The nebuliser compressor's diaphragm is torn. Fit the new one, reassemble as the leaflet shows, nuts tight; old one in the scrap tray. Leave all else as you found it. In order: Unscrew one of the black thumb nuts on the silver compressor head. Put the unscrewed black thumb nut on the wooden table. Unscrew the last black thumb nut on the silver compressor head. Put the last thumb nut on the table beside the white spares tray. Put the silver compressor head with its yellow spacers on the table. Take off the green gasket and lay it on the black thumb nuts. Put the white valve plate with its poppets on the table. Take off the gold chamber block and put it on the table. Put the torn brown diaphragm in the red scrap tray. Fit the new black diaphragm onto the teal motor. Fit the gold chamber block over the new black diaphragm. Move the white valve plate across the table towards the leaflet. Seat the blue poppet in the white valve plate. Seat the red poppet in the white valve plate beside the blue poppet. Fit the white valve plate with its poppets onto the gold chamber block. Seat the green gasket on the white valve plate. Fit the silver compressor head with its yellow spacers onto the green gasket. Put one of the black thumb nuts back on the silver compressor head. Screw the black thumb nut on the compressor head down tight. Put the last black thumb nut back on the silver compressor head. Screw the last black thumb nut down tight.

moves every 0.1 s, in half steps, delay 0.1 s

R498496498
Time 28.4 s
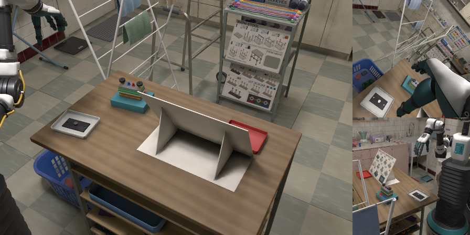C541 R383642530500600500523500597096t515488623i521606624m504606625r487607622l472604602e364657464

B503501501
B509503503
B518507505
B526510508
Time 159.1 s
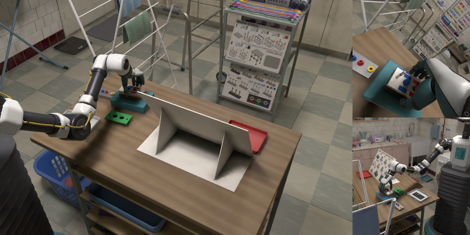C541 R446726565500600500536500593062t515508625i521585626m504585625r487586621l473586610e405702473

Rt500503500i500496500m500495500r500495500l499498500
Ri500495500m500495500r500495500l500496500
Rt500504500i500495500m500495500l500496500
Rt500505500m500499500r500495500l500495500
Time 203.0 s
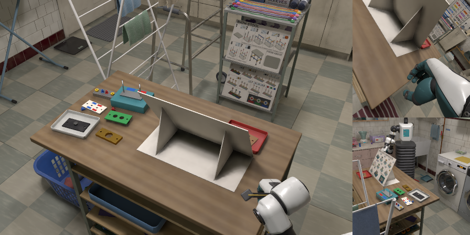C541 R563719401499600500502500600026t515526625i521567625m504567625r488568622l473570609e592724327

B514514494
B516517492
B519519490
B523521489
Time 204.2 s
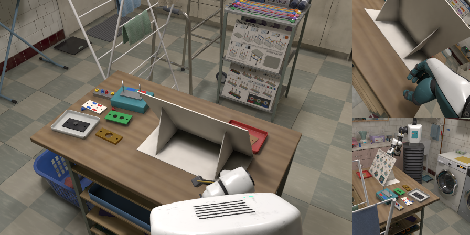C541 R532719411499600500513500599026t515526625i521567625m504567625r488568622l473570609e553725333

B544542479
B547544477
B548544477
B550546476
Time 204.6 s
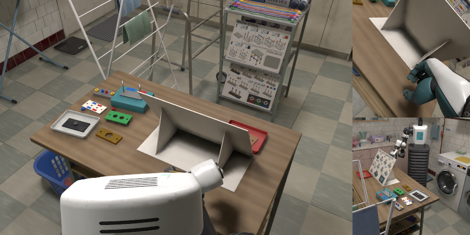C541 R515719418499600500519500598026t515526625i521567625m504567625r488568622l473570609e531725339

B552548475
B552548475
B553549474
B554550474
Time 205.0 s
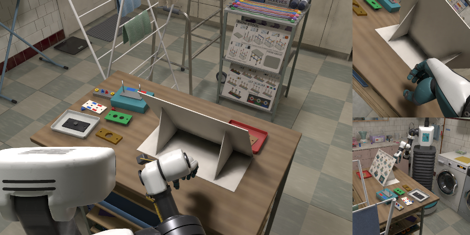C541 R496719428499600500526500596026t515526625i521567625m504567625r488568622l473570609e507725348

B555551474
B555551474
B554550474
B555551473
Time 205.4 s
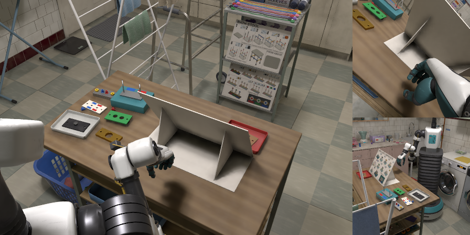C541 R477719440499600500534500594026t515526625i521567625m504567625r488568622l473570609e481725359

B555551474
B555551474
B553549474
B553548474
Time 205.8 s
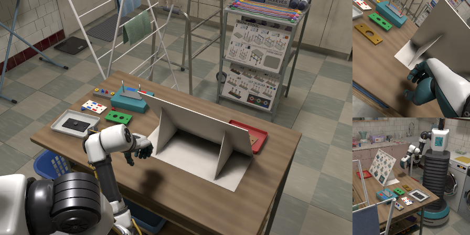C541 R459719453499600500542500591026t515526625i521567625m504567625r488568622l473570609e456725373

B552548475
B551548476
B550547476
B548544477
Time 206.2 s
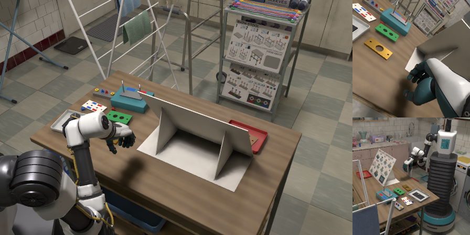C541 R443719467499600500548500587026t515526625i521567625m504567625r488568622l473570609e434725387

B546543478
B544541479
B542539479
B541538480
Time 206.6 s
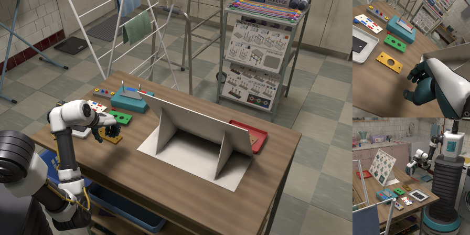C541 R429719481499600500554500584026t515526625i521567625m504567625r488568622l473570609e415724402

B538536482
B536534483
B533531484
B530529485
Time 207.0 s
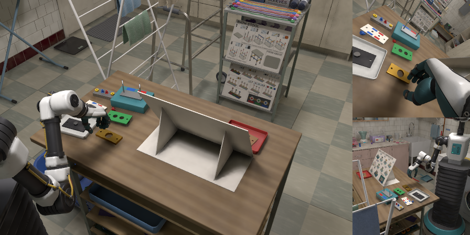C541 R418719493499600500559500581026t515526625i521567625m504567625r488568622l473570609e399725415

B528526486
B525524488
B523522489
B520519490
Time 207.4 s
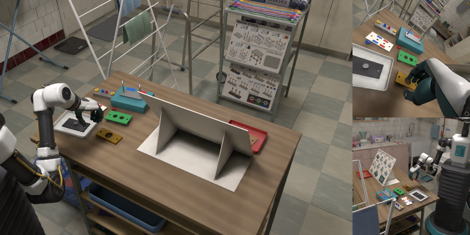C541 R411719503499600500562500578026t515526625i521567625m504567625r488568622l473570609e389724425

B516515492
B513512494
B510509495
B507507496
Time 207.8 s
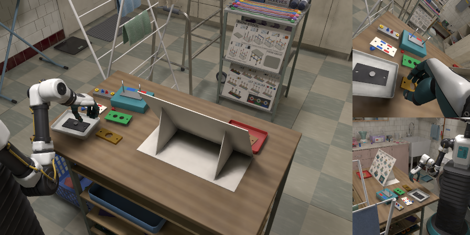C541 R406719509499600500564500577026t515526625i521567625m504567625r488568622l473570609e383724431

B504504498
hold
hold
hold
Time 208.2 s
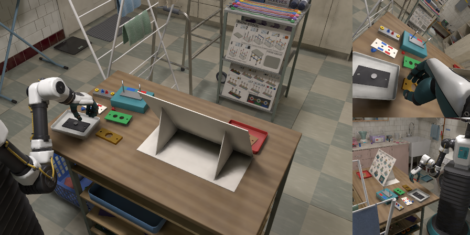C541 R405719510499600500565500576026t515526625i521567625m504567625r488568622l473570609e381725433

R487504507500488500500
R473512518500474500500
R458524533500456500500
R449532544500442500500
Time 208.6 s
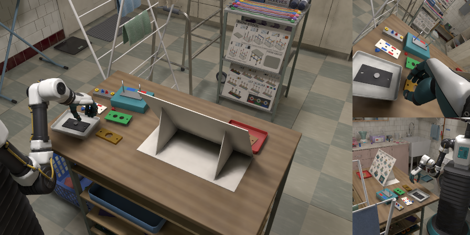C541 R404721511499600500558500581026t515526625i521567625m504567625r488568622l473570609e379725433

R444536549502434500500
R444534549502434500500
R453528540502448500500
R466518527502464500500
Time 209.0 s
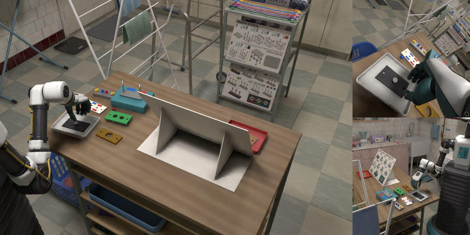C541 R393728521500600500519500598026t515526625i521567625m504567625r488568622l473570609e376725434

R481508514502480500500
hold
hold
hold
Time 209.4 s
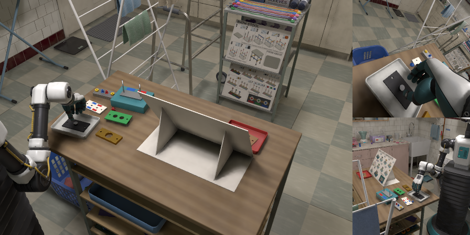C541 R389731525500600500501500600026t515526625i521567625m504567625r488568622l473570609e375725436

hold
hold
R498496498
hold
hold
R498498498
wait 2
R498526500
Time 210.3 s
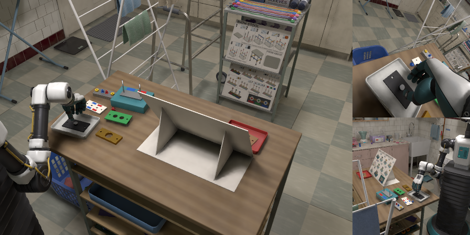C541 R389731524500600501502499600026t515526625i521567625m504567625r488568622l473570609e375725435

R498552500
R496554498498500500500
R498534498
R498516498
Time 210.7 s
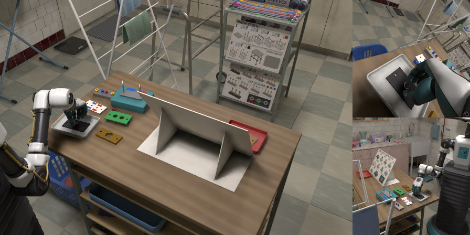C541 R389739525499600500502500600026t515526625i521567625m504567625r488568622l473570609e374726432

hold
hold
Rt500506500i500496500m500495500r500494500l500495500
hold
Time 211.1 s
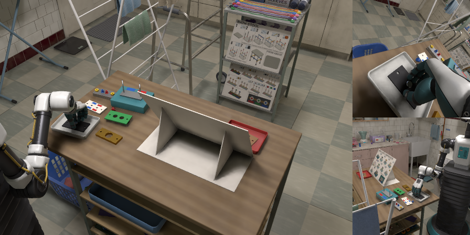C541 R389741524500600500502500600026t515527625i521567625m504567625r488568622l473570609e374726431

Ri500495500m500495500r500494500l500495500
Rt500505500i500495500m500495500r500494500l500495500
Rt500505500i500495500m500495500r500494500l500495500
R498498500t500505500i500499500m500495500r500494500l500495500
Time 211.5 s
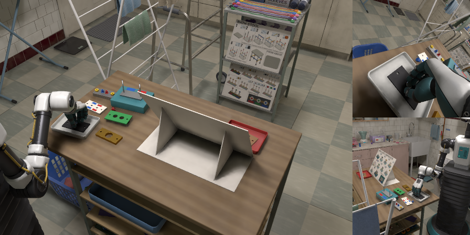C541 R389741524500600500502500600013t515533625i521562626m504560626r488560622l473563609e374726431

Rt500503499i500498499m500499499l500495500
R498498500t500507498i500496499m500499499l500496500
Rt500506498
Rt500505498i500497499
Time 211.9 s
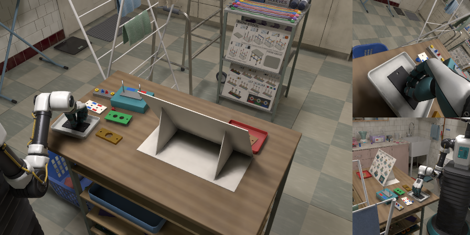C541 R389741524500600500502500600011t515534625i521561626m504559626r488555622l473557609e374726431

hold
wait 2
R498488500
R498476500
R508460505
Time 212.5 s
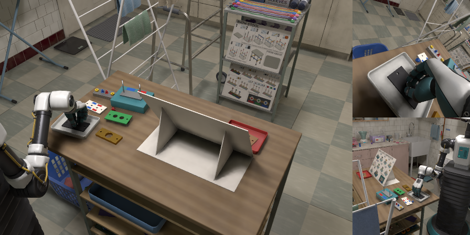C541 R389740525500600500502500600011t515534624i522561625m504559626r488555622l473557609e374726431

R523452514t501505499i499497499
R546450528
R563454539
R572456545
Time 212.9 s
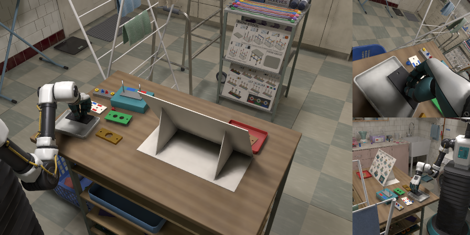C541 R396731529500600500502500600011t515534624i521561625m504559626r488555622l473557609e382724436

R574456546
R572456545m500498499
R574454544
R574454544
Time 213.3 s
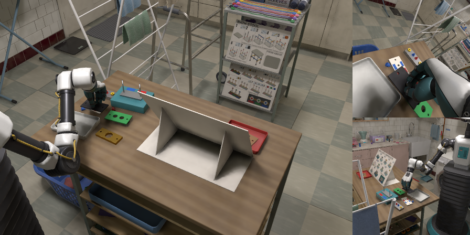C541 R411723538499600499502501600011t515534624i521561625m504559625r488555622l473557609e399715445

R574454544
R574456544
R574456544
R574458544
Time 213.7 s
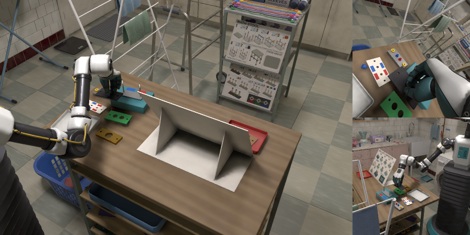C541 R427715547499600499502501600011t515534624i521561625m504559625r488555622l473557609e408705454

R574464544
R578474546
R576484546502500500500
R561492537
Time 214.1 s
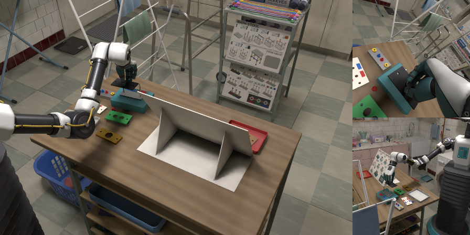C541 R443709557499600499502501600011t515534624i521561625m504559625r488555622l473557609e411693466

R544494529
R523496514
Rt499505498
hold
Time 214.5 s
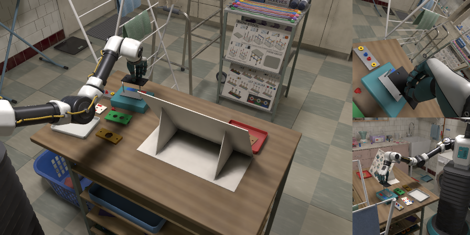C541 R452709562499600500501500600011t515534624i521561625m504559625r488555622l473557609e411683474

hold
hold
R492498501
R484498503502498500500
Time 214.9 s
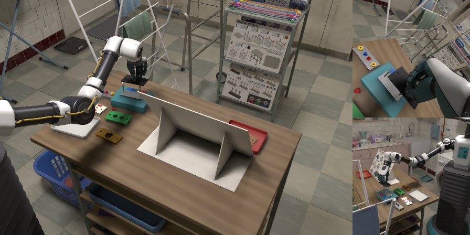C541 R452709562499600500502500600011t515534624i521561625m504559625r488555622l473557609e411683474

R476500506
R472502506502498500500
R478504506
R488504501
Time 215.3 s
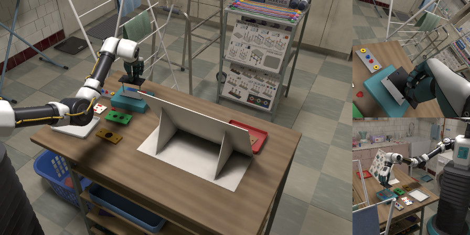C541 R448710564499600501500499600011t515534624i521561625m504559625r488555622l473557609e410685474

R496502498
hold
hold
hold
hold
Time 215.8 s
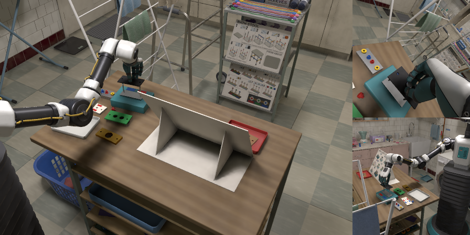C541 R447711564499600501500499600011t515534624i521561625m504559625r488555622l473557609e409686474

hold
R496494496
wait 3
R498500496502500502500
R498504496
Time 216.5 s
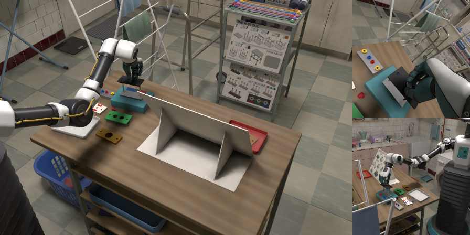C541 R447711564499600501500499600011t514534624i521561625m504559625r488555622l473557609e409686474

R498506496502502500500
R496504498t501505499
hold
hold
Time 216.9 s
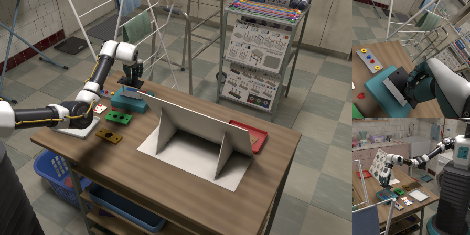C541 R447713564499600503501497600011t514534624i521561625m504559625r488555622l473557609e409687473

R498498498
hold
hold
R498496498502500502500
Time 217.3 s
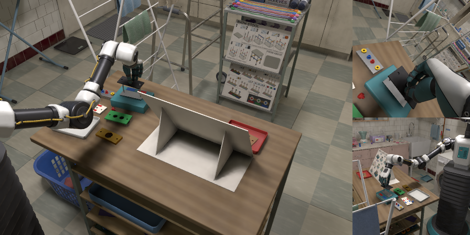C541 R447713564498600502501498600011t515534624i521561625m504559625r488555622l473557609e409687473

R498494498502500504500
R500492496502500506500
R502490496503500508500
R502490496502500506500
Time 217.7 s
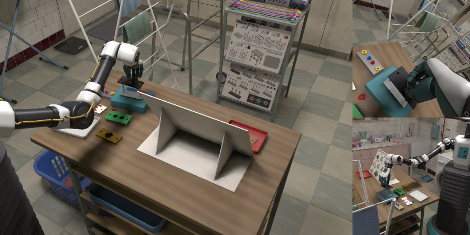C541 R447713564495600504501496600011t515534624i521561625m504559625r488555622l473557609e410687473

R500490496502500504500
hold
hold
hold
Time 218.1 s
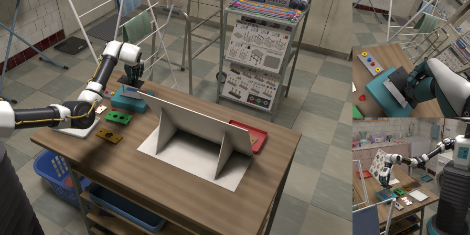C541 R447712563492600505501495600011t515534624i521561625m504559625r488555622l473557609e411686472

R496498498500500498500
R496498498500500494500
R494500500497498490500
R492502501495498486500
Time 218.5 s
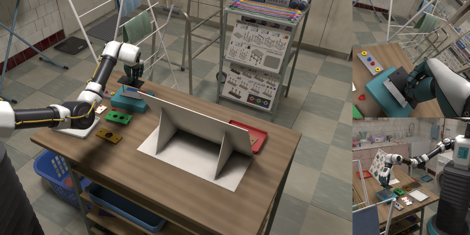C541 R447712564495600505501495600011t515534624i521561625m504559625r488555622l473557609e411687472

R492500501495500486500
R494498498497500490500
hold
hold
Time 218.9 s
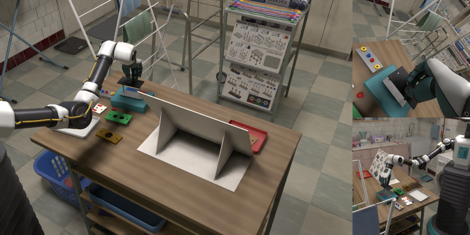C541 R447713564502600502500498600011t515534624i521561625m504559625r488555622l473557609e408688473

hold
hold
R498506498
R498518498
R498534498
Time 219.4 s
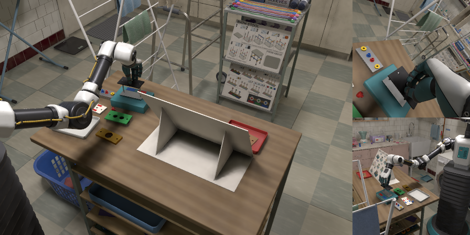C541 R447714564503600502500498600011t515534624i521561625m504559625r488555622l473557609e408688473

R498540498
R496546498
R496544498
R496536496
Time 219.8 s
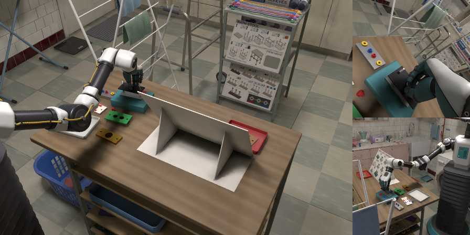C541 R447723564502600502500498600011t515534624i521561625m504559625r488555622l473557609e407691472

R498522496t500504499
R498510498t500501500i500499500m500499500
Rt500499500i500501500m500501500r500501500l500501500
Rt500497500i500503500m500504500r500504500l500504500
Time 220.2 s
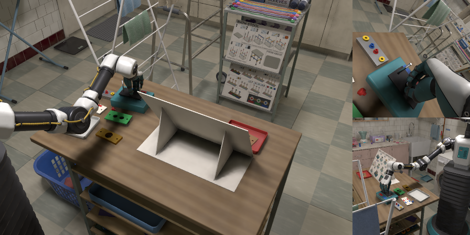C541 R447729564502600502500498600011t515534624i521561625m504559625r488555622l473557609e406692472

Rt500495500i500505500m500506500r500506500l500506500
Rt500494500i500505500m500506500r500511500l499510500
Rt500496500i500502500l500508500
hold
